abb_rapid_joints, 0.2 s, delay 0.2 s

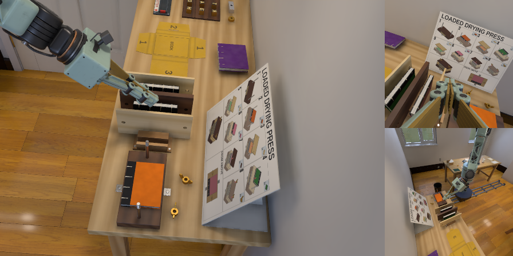R joints 45 45 98 87 -32 -65, 599 -828 219, 1 -75 -66, -98 -14 15, 0. Torso joints 155. Base. Camera -70 -893 995, 60 -6 -80, 3 -100 10
MoveAbsJ [45.4,44.8,98.4,86.5,-31.6,-64.9], vmax, fine, tool0;
g_MoveTo 0.0;
Set_torso [155.5];
Set_base [0.0,0.0,0.0];

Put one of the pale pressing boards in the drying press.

MoveAbsJ [44.8,45.4,97.9,89.7,-31.0,-64.6], vmax, fine, tool0;
g_MoveTo 11.0;
Set_base [0.0,-0.1,0.0];
